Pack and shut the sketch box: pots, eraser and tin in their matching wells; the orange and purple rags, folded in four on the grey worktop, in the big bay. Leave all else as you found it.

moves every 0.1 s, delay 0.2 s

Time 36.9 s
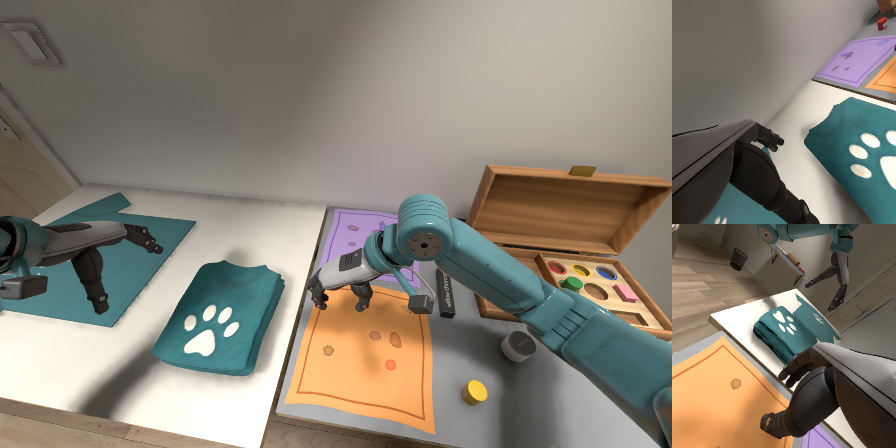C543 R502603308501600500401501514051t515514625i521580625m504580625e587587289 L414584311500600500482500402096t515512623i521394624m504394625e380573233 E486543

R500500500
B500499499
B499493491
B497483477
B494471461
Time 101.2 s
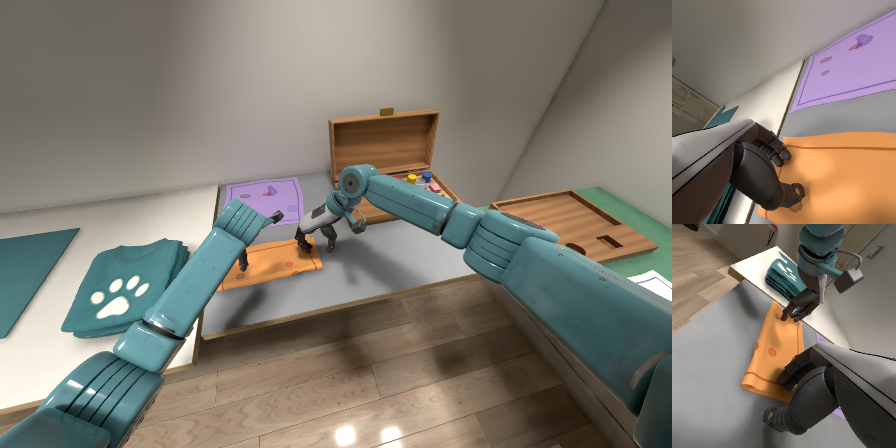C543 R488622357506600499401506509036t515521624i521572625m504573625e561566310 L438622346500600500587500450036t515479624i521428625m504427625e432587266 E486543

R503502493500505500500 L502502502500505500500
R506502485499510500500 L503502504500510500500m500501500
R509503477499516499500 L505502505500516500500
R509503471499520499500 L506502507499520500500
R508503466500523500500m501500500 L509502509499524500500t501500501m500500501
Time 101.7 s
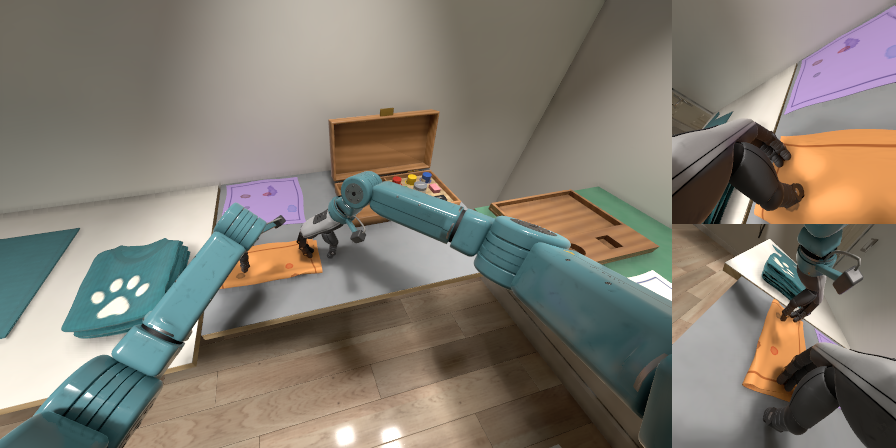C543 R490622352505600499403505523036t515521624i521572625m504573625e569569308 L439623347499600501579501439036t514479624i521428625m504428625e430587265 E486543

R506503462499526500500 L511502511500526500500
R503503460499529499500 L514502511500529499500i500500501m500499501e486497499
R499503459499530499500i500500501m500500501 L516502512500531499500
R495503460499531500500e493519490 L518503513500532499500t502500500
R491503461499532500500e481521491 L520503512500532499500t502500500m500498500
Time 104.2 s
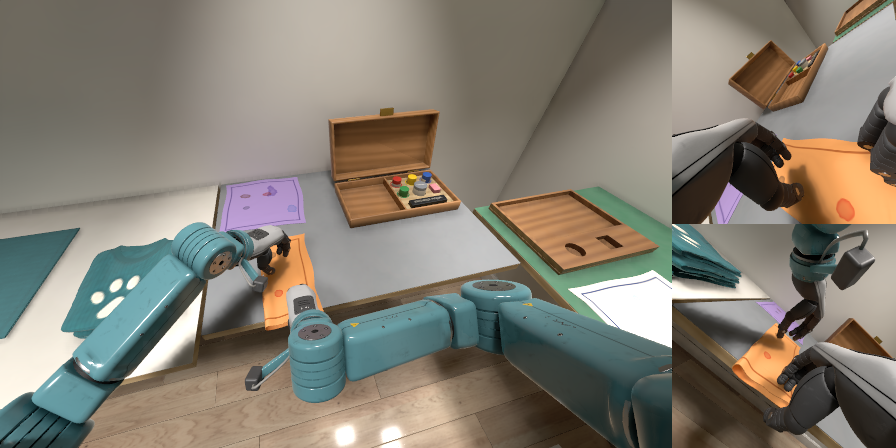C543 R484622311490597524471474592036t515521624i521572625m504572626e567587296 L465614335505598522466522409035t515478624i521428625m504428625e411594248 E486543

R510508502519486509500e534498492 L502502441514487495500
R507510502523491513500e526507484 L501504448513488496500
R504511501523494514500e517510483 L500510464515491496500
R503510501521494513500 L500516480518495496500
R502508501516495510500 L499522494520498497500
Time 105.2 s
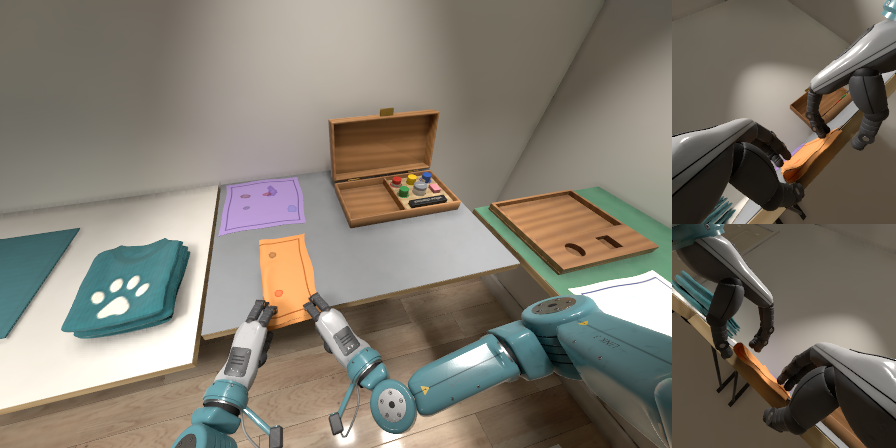C543 R488627314456565562463424553036t515521624i521572625m504573626e585589289 L466625308509565576493576435036t515479624i521428625m504428625e435608189 E486543

L500502500
hold
hold
Ri500501500m500499499 L501499501
R499498503499500500500t500504500i500496500m500494499 L502497505499500500500t500496500i500504500m500505500
R497497506498500499500m500495500 L502497507498500500500
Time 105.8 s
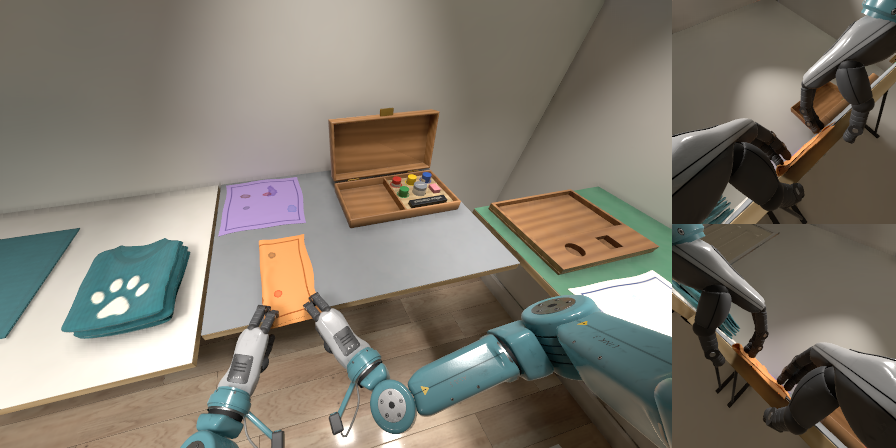C543 R488627314456565562463424553036t515521624i521572625m504573625e585589289 L466627308509564576493577436036t515479624i521428625m504427625e441608187 E486543

R496497508497500498500t500504500 L501497508497500500500i500504500m500505500
R495497507497500498500t500504500i500496500m500496500 L501497508497500501500t500497500i500504500m500505500
R497496504498500498500m500495500 L501497505497500501500t500497500i500504500m500505500
R499496501498500498500t500504500i501496500m500495500 L500497502497500500500i500504500m500505500
R501497500498500499500t500504500i501496500m500495500 L500497500497500500500t500497500i500504500m500505500
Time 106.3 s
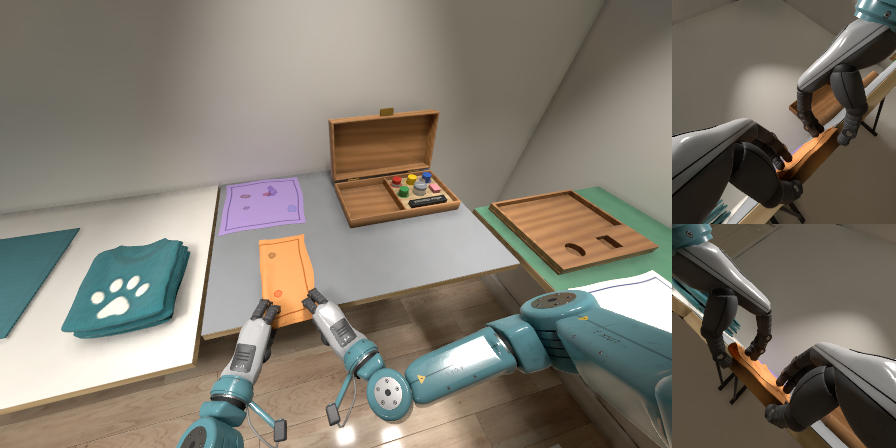C543 R487626317458568560461427556025t515526624i521567625m504566625e584587291 L467626312508567573492574433025t515474624i521433625m504435625e429609195 E486543

R501498499498500499500t500504500i500496500m500495500 L500498499497500501500t500497500i500504500m500505500
R501498499498500498500t500504500i500496500m500495500 L500498498497500501500t500497500i500504500m500505500
R501498499497500498500t500504500i500496500m500495500 L500498498497500500500t500497500i500504500m500505500
R501498499497500498500t500504500i500496500m500495500 L500498499497500500500t500496500i500505500m500505500
R500498499t500504500i500496500m500495500 L500498499497500500500i500505500m500505500
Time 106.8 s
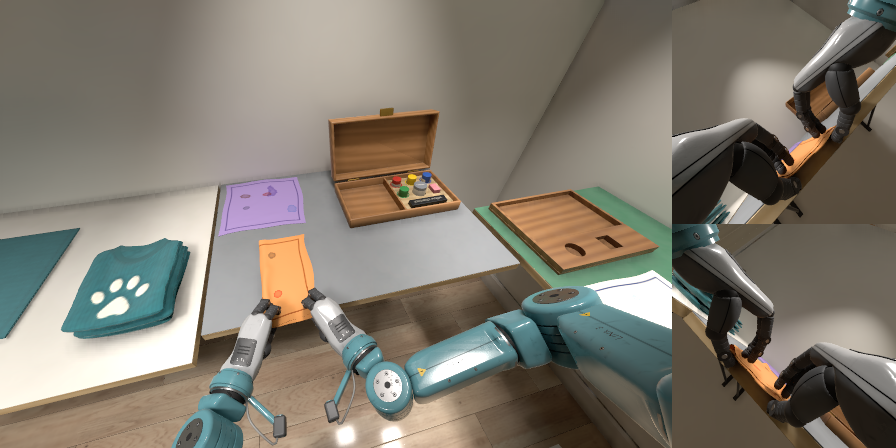C543 R487624316460572557459430559012t516532624i521561625m504558625e585586291 L467625311508571570492570429014t515470624i521440625m504442625e423608198 E486543

R500498500498500499500t499504500i500496500m500495500 L500498500t500496500i500505500m500505500
Rt499504500i500496500m500495500 L500498501499500500500t500496500i500505500m500506500
Rt500504500i500495500m500494499 Lt500496500i500505500m500506499
R500500500t500505500i500495500m500494499 Lt500496500i500506499m500505499
Rt500506500i500494500m500498499 Lt500495500i500506499
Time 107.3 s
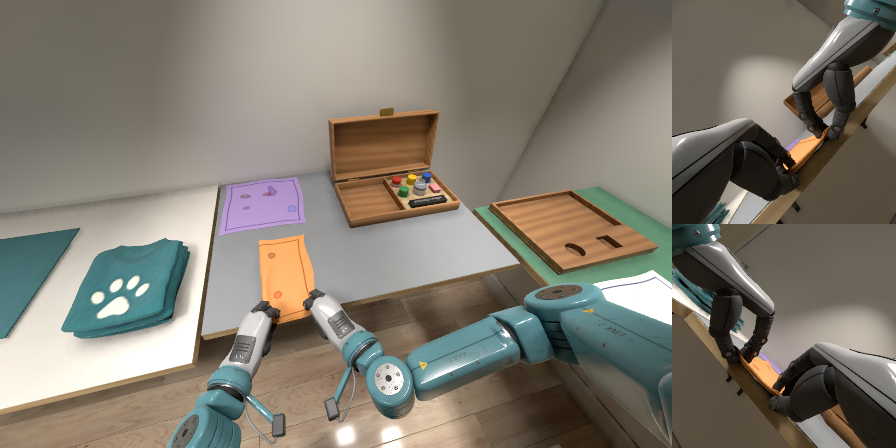C543 R487624316461574554458433561002t515536625i521555626m504552626e585585292 L467624311508574567492567427002t515465624i521446626m504449626e421608200 E486543

Ri500493499 Lt500494500i499506499
Rt500506498i499496499m500496498 Lt500492498i499506498m501505498
Rt501516494i498490496m501491496 Lt501481493i498513495m501509496
Rt503527489i498484493m501488494 Lt503472488i498519492m501512494
R500500501499500499500t504532486i498481491m501487494 L499501501499500500500t503470487i497520491m501512493
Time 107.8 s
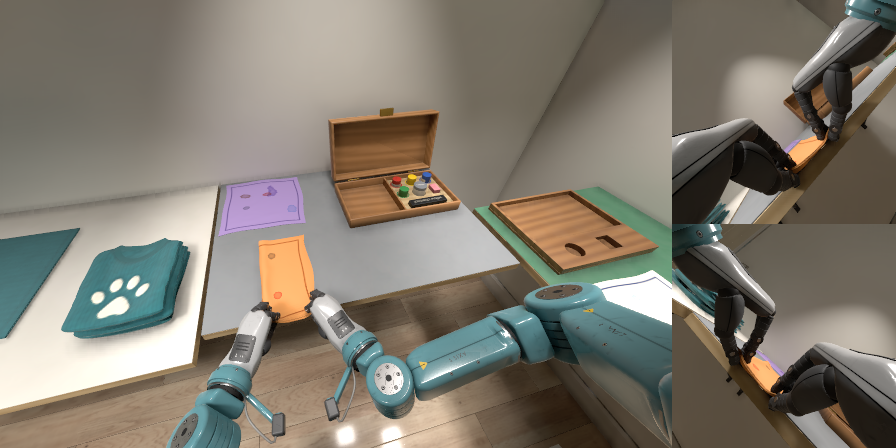C543 R487623316461574555458433561001t515536626i521552626m504552627e585585292 L467623311508574567492567427000t515465626i521449626m504450627e421608200 E486543

R499497504497500499500 L498497504497500500500
R498491509493500498500t503532486i495484492m502487494e499488512 L497491508493500499500
R496480520487500496500i497482492e498476521 L495481517488500498500
R493468531482500494500t503529489i498483493m503491495e497465528 L493473525482500497500i497519491m500511494
R491464536477500492500t503528489e493455531 L492469531478500496500t502472489i497516493m500508496
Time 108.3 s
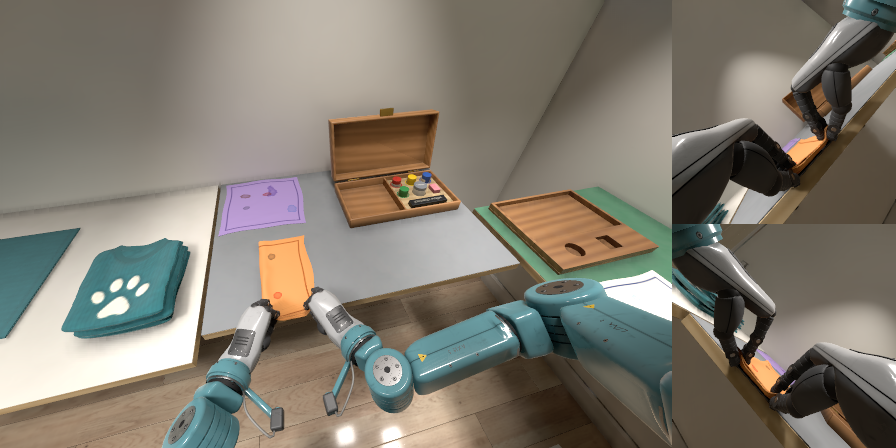C543 R486621318463579549456439566000t515538625i522551626m502548626e585580297 L467621313509579561493562422000t516465625i522451625m505452626e415607209 E486543

R490463538475500492500t504529488i499482492m502490495e489450531 L492469533475501495500t502472488i497517492m500509495
R488469543477500493500t503530487i501480491e485452526 L490472538476501495500t502471488i497518492
R486479550480499494500m502489494 L489479544478501496500t502470487i497519491
R485492554483500496500t501530487m502493496 L488490548482501496500
R486505554487500497500 L487502550486501497500t502469487
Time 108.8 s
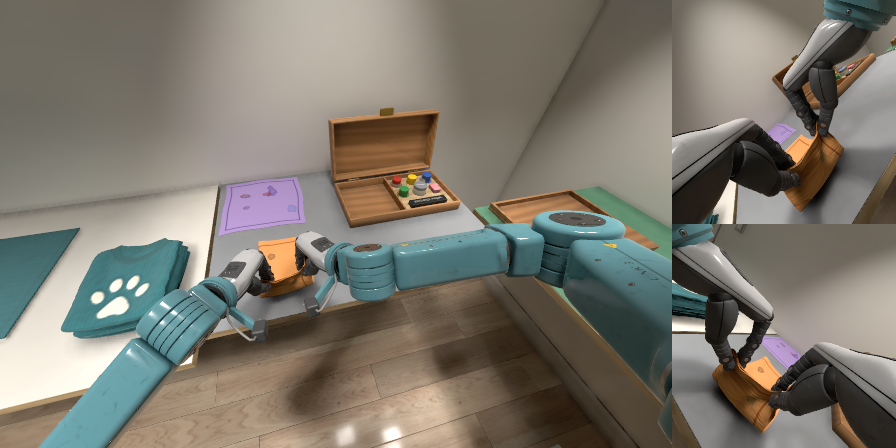C543 R481606337474596513450475583000t517540625i522552626m503544625e578557311 L462607329516595526496527404000t516465625i522451625m506453625e411596245 E486543

R487512547491500498500m500492495 L488511546490500497500
R490514539494500499500e472497505 L490514539494500498500
R492515532497500500500e474500503 L491515531496500499500
R493516529498500500500 L492515527
R494518526 L493516525499499500500
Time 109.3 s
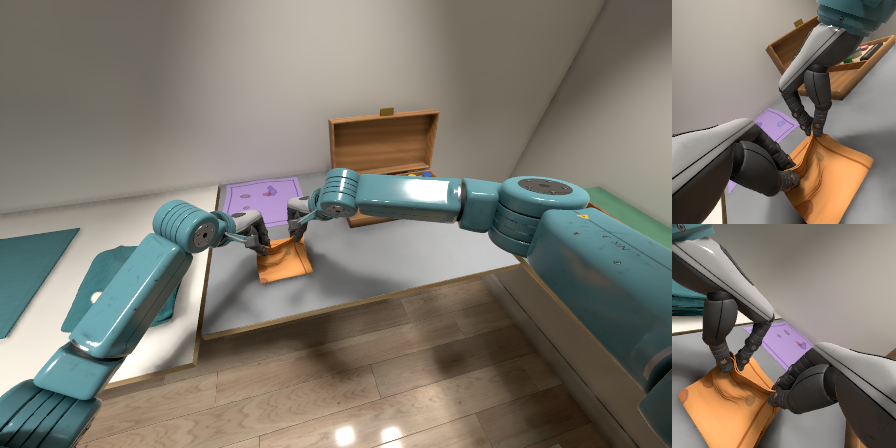C543 R475609360479598494449495586000t518540625i521554627m505546625e563553314 L457610351522598505496506400000t516465625i521451625m506453625e417585262 E486543

R494518525499501500500 L493517524499499500500
R495515521 L495514520
R496511515 L496511514500500500500
R498506508500500500500t499523490i498481492m499493496 L497507508
Rt498516494i499487495m499496497 Lt502475490i498515493m499508496
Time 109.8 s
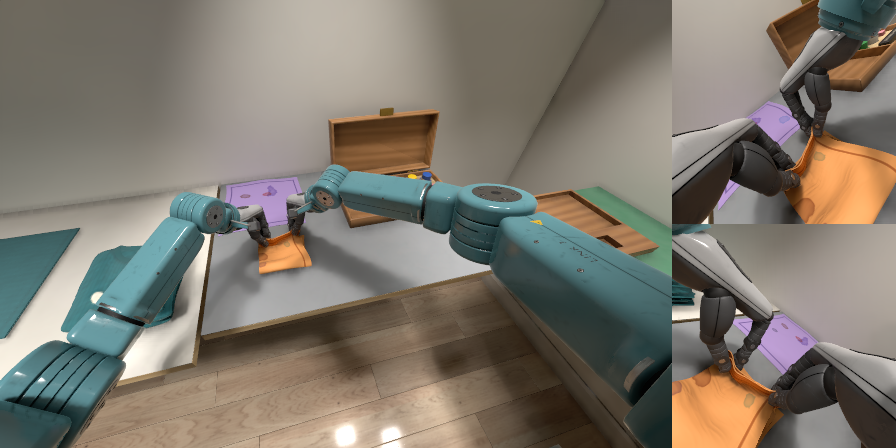C543 R471618373479597491450497586000t518540625i521554627m505546625e550557313 L453618363522597502496503400000t516465625i521451625m506453625e423580269 E486543

Rt498515495m500496498 Lt501482494i499510496m498505497
Rm501498499 Lt500483495m498505498
Li497509496
L500500500i498510496m501504498
hold
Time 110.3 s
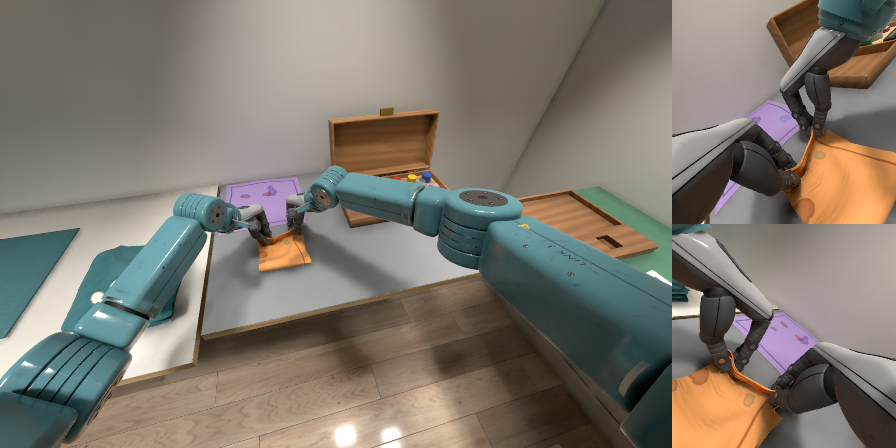C543 R471619374479597491450497586000t518541625i522554627m504545625e548558312 L453619365522597502496503400000t516465625i522450626m503454625e423579270 E486543

Rt498508496i498492497m500502500 Lt500489496i499505498m501498499
Rt497494499i499505500m500515502 Lt499502498i500489501m500488500
Rt497483499i499514500m500528503 Lt499512499i500482500m500478500
Rt497480500i499518499m500522502 Lt499516500i500480499m500478500
Rm500514499 Lm500486500
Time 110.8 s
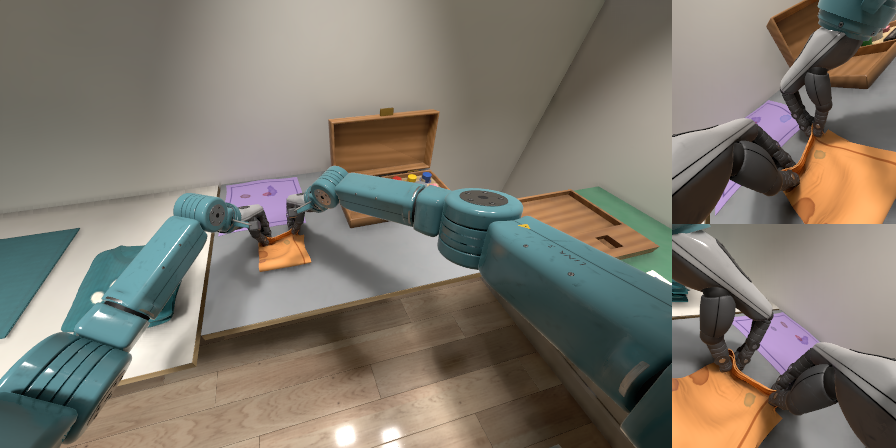C543 R471619374479597491450497586001t517539624i521556627m504553626e549558312 L453619365522597502496503400003t516464624i521444626m504446625e423579269 E486543

Rt500493500i500507499 Lt500506500m500494500
Rt500498500m500502499 Li500498500
hold
hold
R500500501
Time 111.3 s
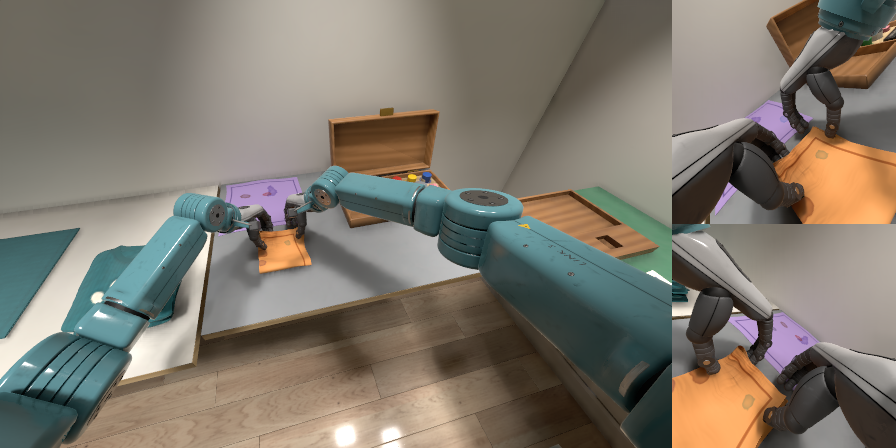C543 R471619374479597491450497586037t515521625i521573625m504573625e548558312 L453619365522597502496503400036t515479624i521427625m504428625e423579269 E486543

R499499504503500500500 L499499504503500501500
R497498508506500501500 L497497510507500502500
R496495513509500502500 L496492514509500502500
R496491516511500503500 L496486516510500502500
R497483511508500502500 L498481508507500503500
R500477502504500501500 L501479495502500503500
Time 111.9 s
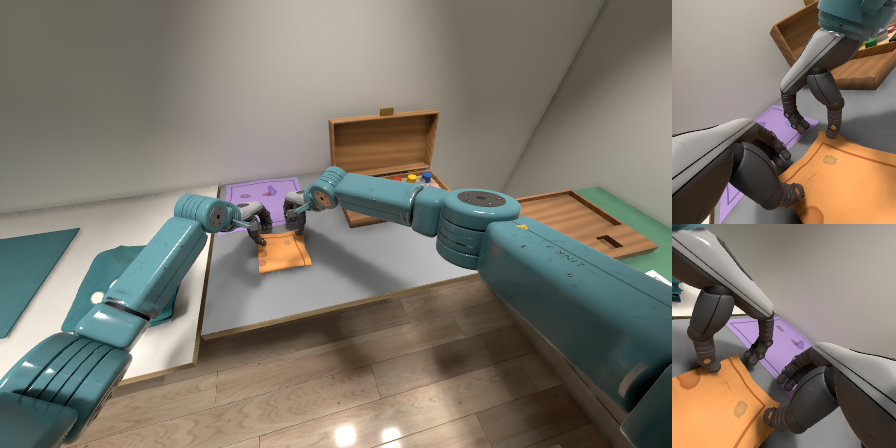C543 R470617379477597501450488586037t515521625i521573625m504573625e548558312 L452617370520597512496513401036t515479624i521427625m504428625e423579270 E486543

R504482489500499497500 L505487477496502505500
R508493475498498493500e520488505 L508500461492503508500
R511503462497498490500 L510509453491503510500e486513484
R514508453497498488500 L510511451490503510500
R514509452497497488500 L508509460492502508500
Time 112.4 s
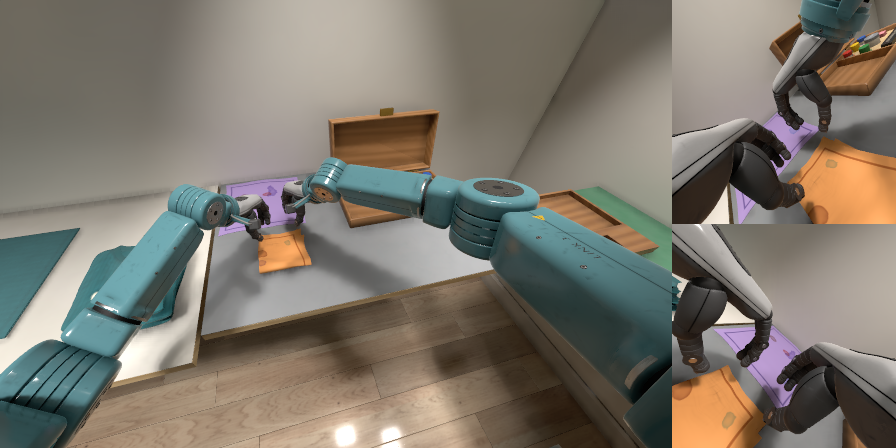C543 R472610374482598504447487584037t515521625i521573625m504573625e556553314 L453611359510599509492510401036t515479624i521427625m504428625e418583265 E486543

R513508456496497490500 L505506473494502505500
R510507467497498492500 L503504487
R506505479498499495500 L501502496
R503503490498499497500 L500501499499500500500
L500500500
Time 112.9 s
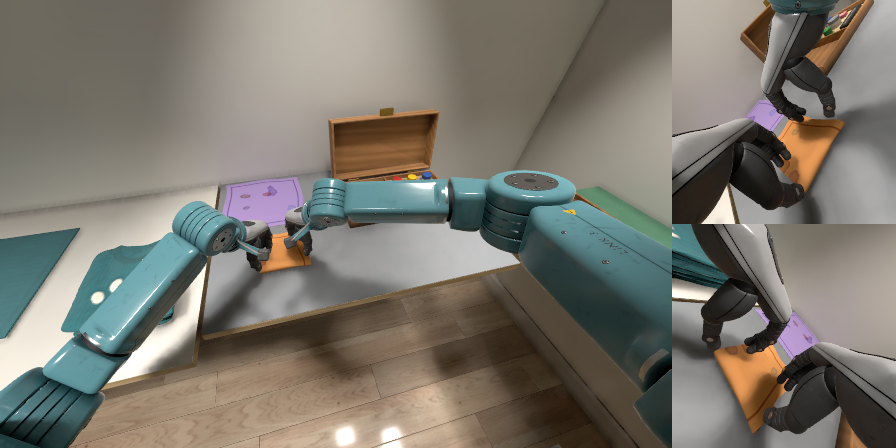C543 R479614352499600500443500582037t515521625i521573625m504573625e563552315 L456615344500600499488499401036t515479624i521427625m504428625e416586261 E486543

hold
hold
R499503499 L500504499
R499508497e499501500 L500508499
R500513496 L500513499
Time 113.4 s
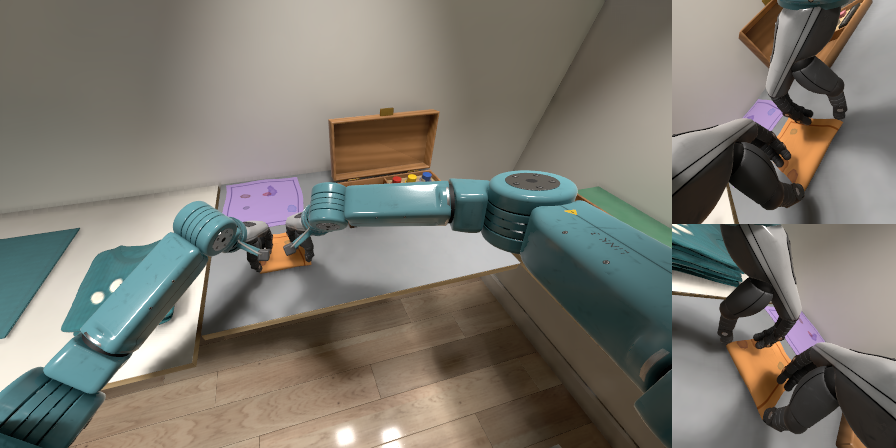C543 R479615351501600498443502582037t515521625i521573625m504573625e563552314 L456615344500600498488499401036t515479624i521427625m504428625e416586261 E486543

R500515497501500500500 L500516498
R500514498 L500515498
R500510499 L500510500
R500506500 L500505500500500501500
R501503499 L500502499
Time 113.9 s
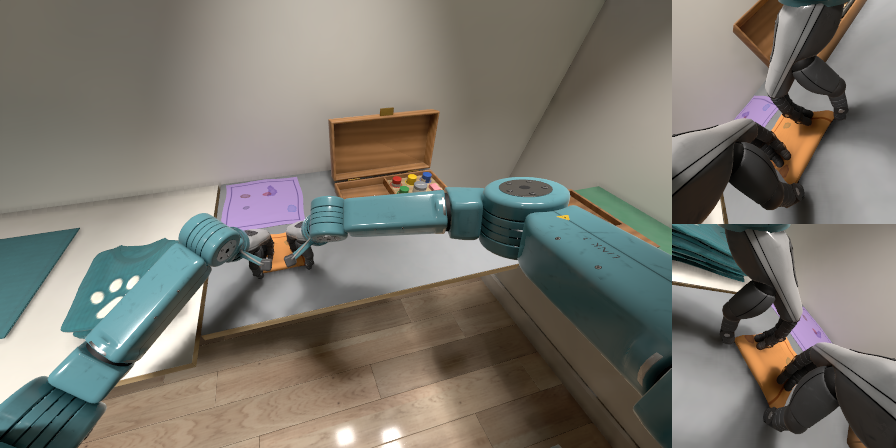C543 R479621349501600499443502582037t515521625i521573625m504572625e562555314 L456621343500600498488498401036t515479624i521427625m504428625e416588259 E486543

R502502493 L502501493
R504502485 L503501485
R507502472i500499500 L507501472i500501500
R510502461e515503497 L510501462
R512502454e516503497 L511501455
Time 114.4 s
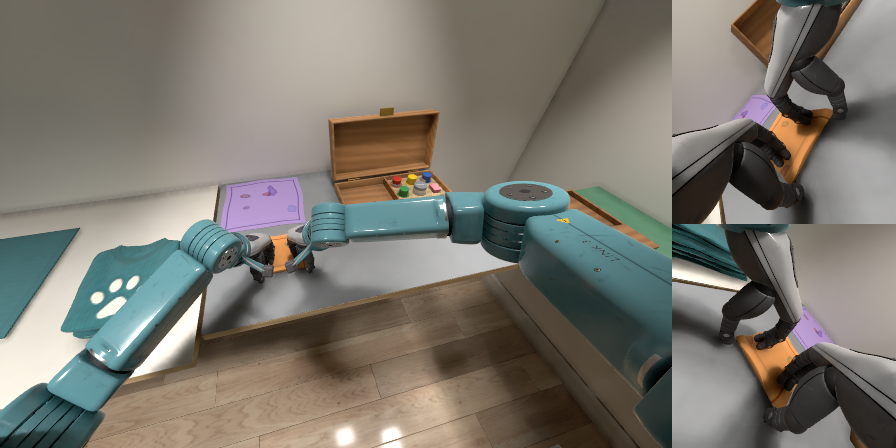C543 R480622345501600499443501582037t515521625i521573625m504573625e565556313 L457622339499600499488499401037t515479624i521427625m504428625e415591255 E486543

R512502454e514505496 L511502454i500502500
R510503461501500501500e512508496 L509502462502500499500
R508504470504500503500 L507503471505500499500
R507506479511500508500 L504505479514500498500
R506508483518500513500m500498501 L503507483522500497500
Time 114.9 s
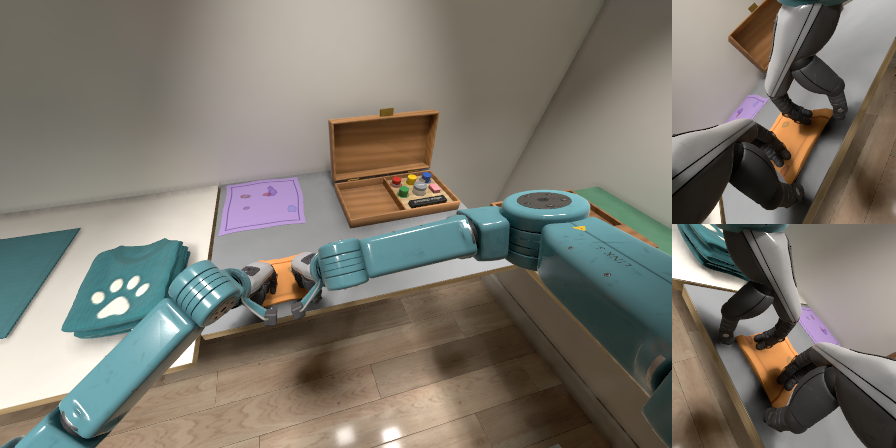C543 R485622324499600502443498582037t515521625i521572625m504573625e572560311 L462622318500600502488502401036t515479624i521428625m504428625e411597242 E486543

R506509484520500515500 L502508485525500497500
R505509485520500515500m500497500e514530481 L502508486525500497500e493508450
R505509482518500513500 L504508483523500497500m499500500
R505508479516500511500m500495499 L505507480520501498500
R504506483513500509500 L504504484516501498500m500501500
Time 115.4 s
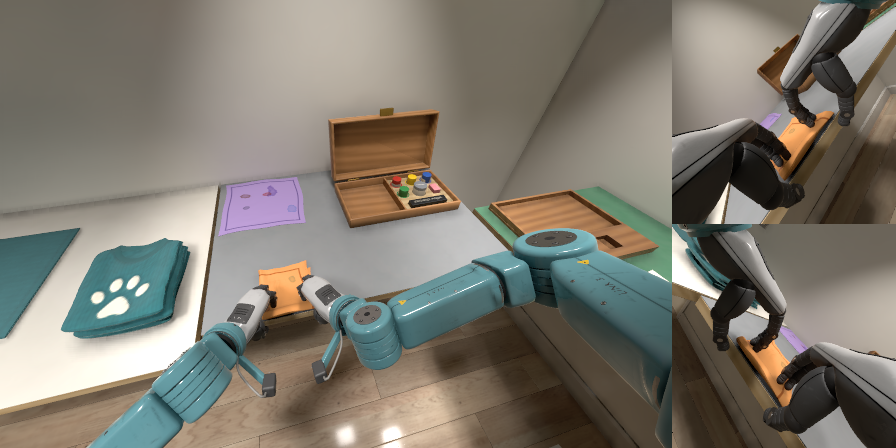C543 R487625318476591534448459575038t515521625i521572625m504575626e581574302 L464625312504591541490541409037t515479624i521428625m504427625e407603217 E486543

R502503491511500508500m501495499 L502502492514500498500m500502500
R501502497513500509500m501495498 L500500499517500498500
R500500500515500511500e499511491 L500499501519500498500i500499500
R500500500513499510500m500499499 L501499500516500498500m501500500e525506476
R499499500509499506500m500502501 L501500500511500499500
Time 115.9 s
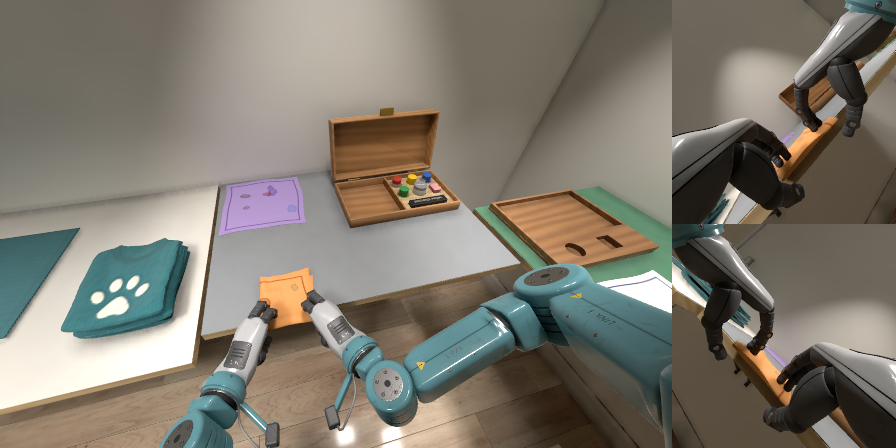C543 R488626313462574555458433561035t515521625i521572625m505570625e582583295 L465625307508574567491568427036t515479624i521429625m504428625e415606199 E486543

R500500500505500503500m499503501 L500501500
hold
hold
Rm500501500
R499500501t500504500i500497500m500497500 L500499501t500497500i500503500m500503500
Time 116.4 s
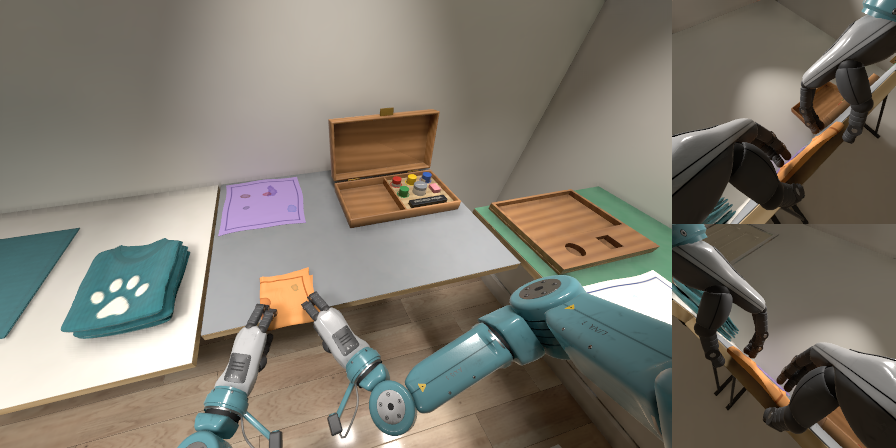C543 R488625313456564563463423552036t515521625i521572625m504572625e581585294 L466625308509564576492577436036t515479624i521428625m505428625e420607195 E486543

R498499503499500499500t500506500i500495500m500495500 L500498504499500500500t500495500i500505500m500505500
R496497506498500499500t500506500i500495500m500495500 L501497507498500500500t500495500i500505500m500505500
R495496507497500498500t500505500i500495500m500495500 L502497509497500500500t500495500i500505500m500505500
R495496506497500498500t500505500i500495500m500495500 L501497509497500501500t500496500i500505500m500505500
R497497504498500498500t500505500i500495500m500495500 L501497505497500501500t500496500i500505500m500505500
R499497502498500499500t500505500i500494500m500495500 L500497501497500500500t500496500i500505500m500505500
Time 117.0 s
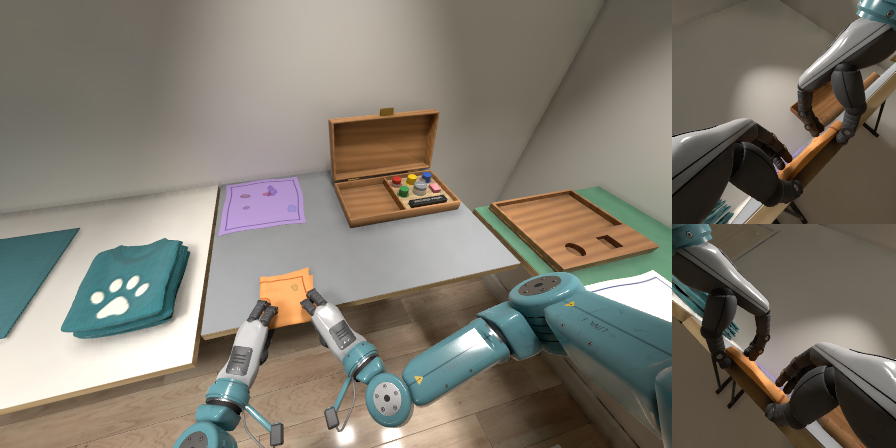C543 R486624316457567561462426555023t515528625i521566626m504566625e581583296 L466624311509567574492574434024t515473624i521434625m505434625e418607200 E486543

R501498500497500499500t500505500i500494500m500495500 L500497499497500500500t500496500i500505500m500505500
R501499499497500498500t500505500i500494500m500495500 L500499499497500500500t500496500i500505500m500505500
R501499499498500498500t500505500i500494500m500495500 L500499499497500500500t500495500i500506500m500505500
R501499499498500498500t500505500i500494500m500494500 L500499499497500501500t500495500i500506500m500506500
R501499499498500498500t500505500i500493500m500494500 L499499499497500501500t500495500i500506500m500506500
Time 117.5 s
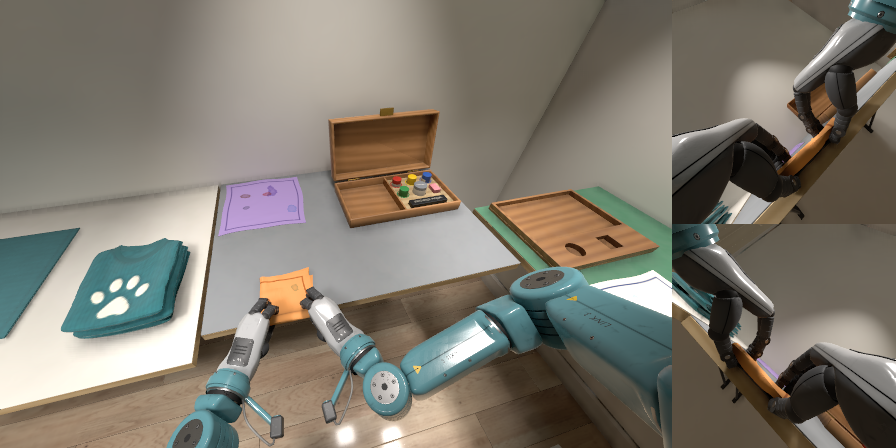C543 R486623316459571558460429558007t515535625i521557626m504558626e581582297 L466623311508571570492571430010t515467624i521442626m505442626e415606202 E486543

R501499499498500498500t500506500i500492499m500494500 L500499499497500500500t500495500i500506500m500506500
R500499500498500499500t500509499i500492498m500493499 L500499499498500500500t500494500i500507499m500506500
R500498501498500499500t500509497m501497498 L500498501498500500500t500493499i500508498m500507499
R500493502497500499500t501520493i498486495m501493496 L499493502497500500500t500492498m500505498
R499486504495500499500t502529488i497479491m501490494e501488508 L498485504495500499500t501480493i498514495m500509495
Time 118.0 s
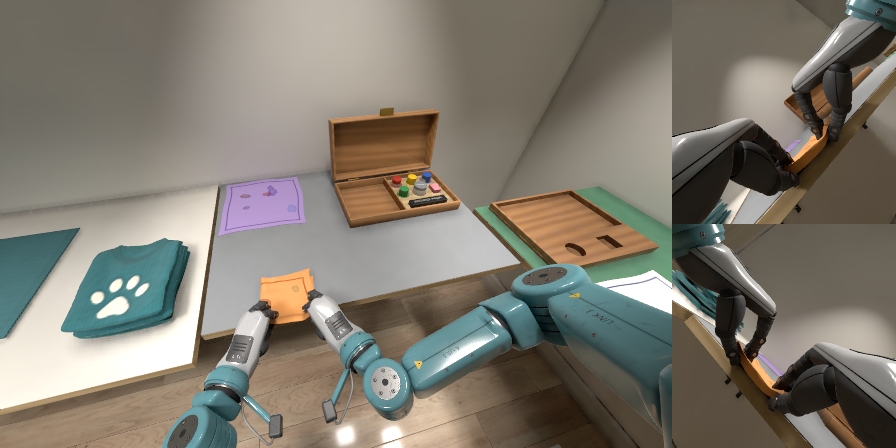C543 R486622316461574555458433561001t515536626i522553627m503552627e582581297 L466622310508574567491567427001t515464626i522447626m504448627e413606204 E486543

R498473507491500498500t503532486i497478490m501489494e502479514 L497471508491500498500t503471488i497519491m501511493
R498461510488500497500e503471518 L496458511487500496500t503469486i497522490m501512493
R498453513485500496500e503463520 L497450512484500496500
R499450513483500495500e502458519 L498448513482500496500i497522490
R503451513482500495500e505455516 L503450513482500496500
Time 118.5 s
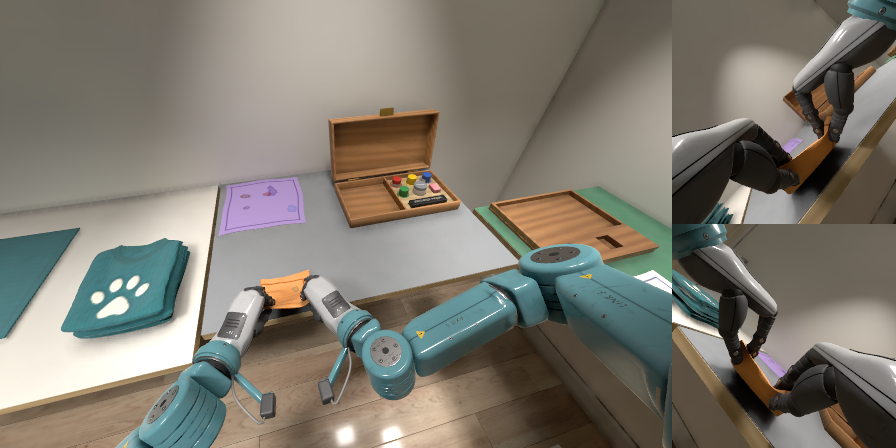C543 R485609318464583543455444570000t515537626i521552626m505552626e583569305 L465609314511583554494555417000t516463625i522448626m508450627e406602222 E486543

R509457512483500495500e511455511 L511457512482501497500
R523470511485498494500 L527472511485502499500
R536483510488497494500 L542486510488503500500
R546494508490496494500 L552495509489504501500e533481545
R549500507491496494500 L553499508490504501500e523470545
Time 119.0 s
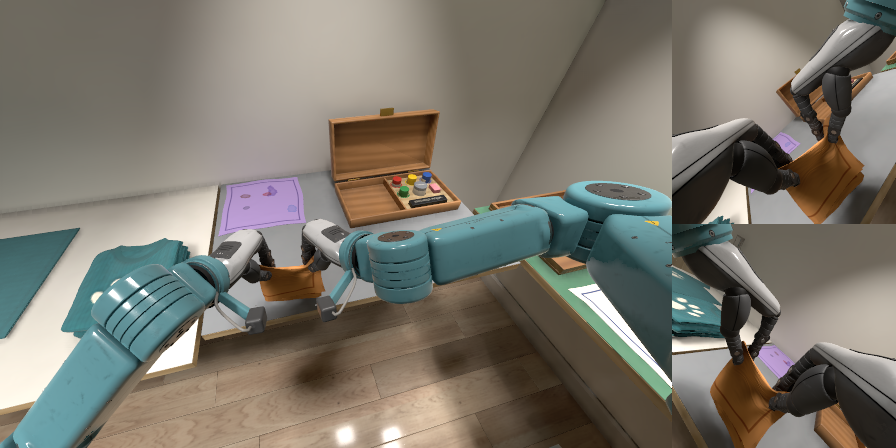C543 R492589324472595516450471582000t515537626i521551626m505552626e593548307 L473589319516595527495528404000t516464626i521449626m508450627e418594252 E486543

R547502507491496495500 L550502508490503501500e520468539
R543502507492496495500 L545502507491502500500e527476529
R532502505494497496500 L534501506494502500500e525487517
R519501503496499497500 L521501503496502500500
R508501502 L509500502
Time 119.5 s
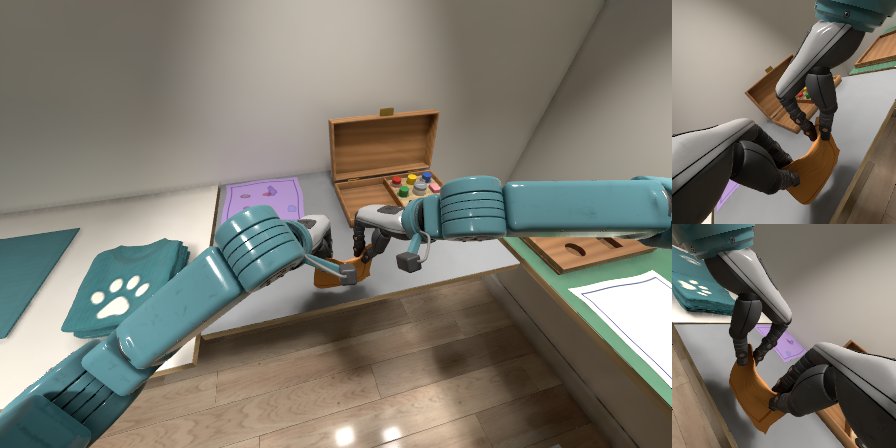C543 R516589327481598500442489581000t515537626i521551626m505552626e613540294 L499589323515598509489510401000t516464626i521449626m508450627e431581270 E486543

R503500501 L503500501
hold
hold
hold
hold
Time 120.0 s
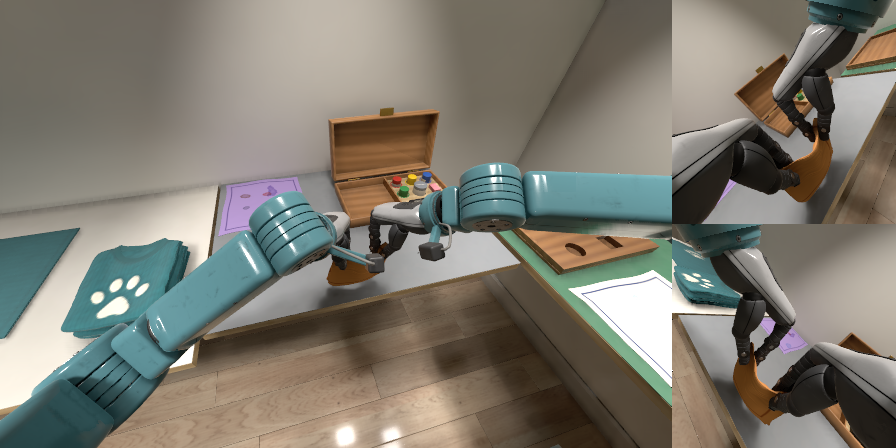C543 R520589328483598498442492581000t515537626i521551626m505552626e614540292 L503589323515599506488508401000t516464626i521449626m508450627e433580271 E486543

hold
hold
hold
hold
hold
